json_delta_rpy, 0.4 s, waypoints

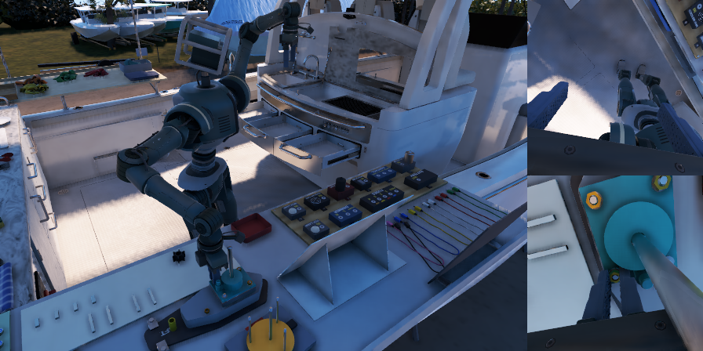R 325 -618 91, 0 0 -100, 77 -64 0, 12. L 312 276 536, 0 0 -100, 0 -100 0, 110. Base. Camera 689 -1257 865, -27 82 -51, 95 31 0

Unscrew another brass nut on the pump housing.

{"right": {"position": {"x": 0.1, "y": -0.1, "z": 0.0}, "rotation": {"roll": 0.0, "pitch": 0.0, "yaw": -29.5}, "grip": 0.25}, "left": {"position": {"x": 0.1, "y": 0.0, "z": 0.0}}, "base": {"forward": -0.1, "left": -0.1, "turn_left": 0.0}}
